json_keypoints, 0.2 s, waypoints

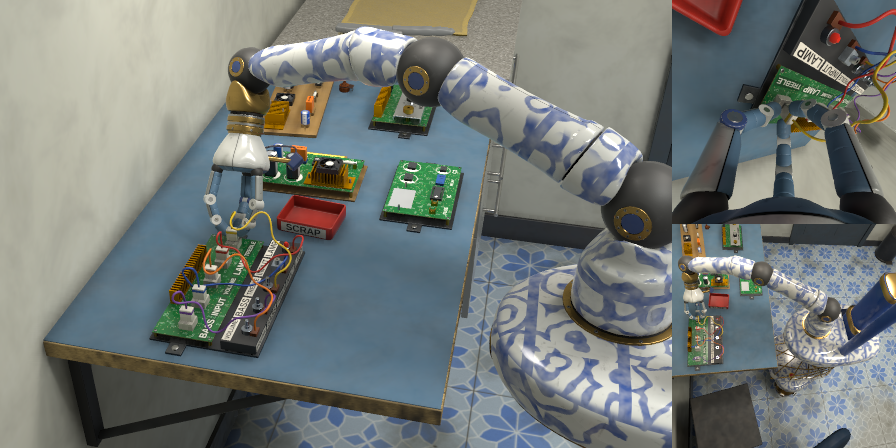R 655 -84 46, -2 54 -84, 0 84 54, 13, tips 0 -12 147, 13 8 147, -14 8 147. Base. Camera 234 990 830, 19 -80 -56, -97 -23 1
{"arm": {"points": [658.1, -148.2, 146.9, 655.4, -97.6, 36.9, 655.5, -70.0, 54.5], "thumb": [0.0, -12.4, 146.9], "index": [13.0, 7.6, 147.1], "middle": [-13.8, 7.5, 147.4]}, "base": [0.0, 0.0, 0.000]}

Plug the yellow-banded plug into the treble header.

{"arm": {"points": [658.5, -148.6, 140.3, 654.8, -103.5, 26.9, 655.4, -65.4, 51.0], "thumb": [0.0, -12.3, 146.9], "index": [-25.6, 0.4, 121.4], "middle": [24.5, 1.3, 122.4]}, "base": [0.6, -0.7, 0.001]}
